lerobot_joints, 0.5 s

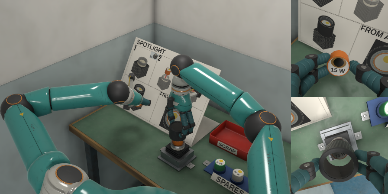R joints 127 23 -67 62 94 -102 -164, 543 79 140, 1 0 -100, -62 -79 -1, 50, tips 0 -36 145, 12 31 146, -12 31 146. L joints 103 84 -65 118 -127 69 -20, 635 262 143, 76 3 -65, 4 -100 0, 28, tips 0 23 145, 12 -22 146, -12 -22 146. Torso joints 366. Base. Camera -413 -160 911, 78 29 -55, 35 -94 0
{"right_j1.pos": 127.4, "right_j2.pos": 23.4, "right_j3.pos": -66.5, "right_j4.pos": 62.4, "right_j5.pos": 93.9, "right_j6.pos": -102.0, "right_j7.pos": -164.0, "right_grip.pos": 39, "right_thumb_x.pos": 0.0, "right_thumb_y.pos": -36.0, "right_thumb_z.pos": 144.9, "right_index_x.pos": 11.5, "right_index_y.pos": 30.5, "right_index_z.pos": 146.0, "right_middle_x.pos": -11.5, "right_middle_y.pos": 31.0, "right_middle_z.pos": 146.3, "left_j1.pos": 103.4, "left_j2.pos": 84.1, "left_j3.pos": -64.9, "left_j4.pos": 118.2, "left_j5.pos": -126.8, "left_j6.pos": 69.1, "left_j7.pos": -19.5, "left_grip.pos": 22, "left_thumb_x.pos": 0.0, "left_thumb_y.pos": 22.5, "left_thumb_z.pos": 145.1, "left_index_x.pos": 11.5, "left_index_y.pos": -22.4, "left_index_z.pos": 146.3, "left_middle_x.pos": -11.5, "left_middle_y.pos": -22.4, "left_middle_z.pos": 146.3, "t1.pos": 365.6, "forward.pos": 0.0, "left.pos": 0.0, "turn_left.pos": 0.0}

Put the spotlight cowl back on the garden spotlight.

{"right_j1.pos": 123.5, "right_j2.pos": 23.8, "right_j3.pos": -67.4, "right_j4.pos": 65.5, "right_j5.pos": 91.6, "right_j6.pos": -99.3, "right_j7.pos": -162.8, "right_grip.pos": 28, "right_thumb_x.pos": 0.0, "right_thumb_y.pos": -8.9, "right_thumb_z.pos": 137.1, "right_index_x.pos": 11.5, "right_index_y.pos": 8.6, "right_index_z.pos": 140.0, "right_middle_x.pos": -11.5, "right_middle_y.pos": 7.6, "right_middle_z.pos": 140.1, "left_j1.pos": 103.4, "left_j2.pos": 84.1, "left_j3.pos": -64.9, "left_j4.pos": 118.2, "left_j5.pos": -126.8, "left_j6.pos": 69.1, "left_j7.pos": -19.5, "left_grip.pos": 10, "left_thumb_x.pos": 0.0, "left_thumb_y.pos": 10.8, "left_thumb_z.pos": 141.4, "left_index_x.pos": 11.5, "left_index_y.pos": -13.1, "left_index_z.pos": 143.8, "left_middle_x.pos": -11.5, "left_middle_y.pos": -13.0, "left_middle_z.pos": 143.8, "t1.pos": 365.6, "forward.pos": 0.0, "left.pos": 0.1, "turn_left.pos": 0.0}
